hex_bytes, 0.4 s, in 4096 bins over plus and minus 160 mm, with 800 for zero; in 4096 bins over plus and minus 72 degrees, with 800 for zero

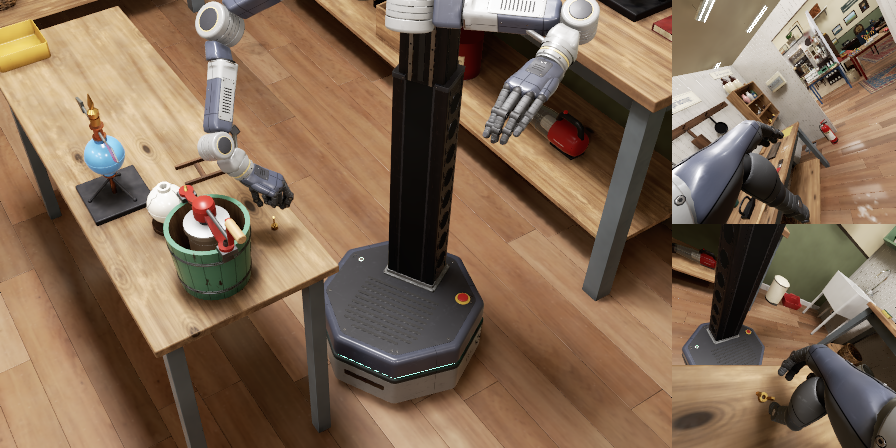R -201 1515 1603, 0 100 6, 100 0 -3, 41, tips 15 20 124, 23 75 125, 6 76 125, -10 40 66, -21 39 59. L 274 967 1198, -30 88 -36, 56 47 69, 96, tips 15 12 123, 21 -106 124, 4 -106 125, -13 -107 122, -28 -104 102. Base. Camera 1606, -2 71 71, 100 2 0

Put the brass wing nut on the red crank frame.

7C883098D7F97CA849858800800800800800800800800800800800800800800800800800800800800800000800800800800800800800800800800800800800800800800800800
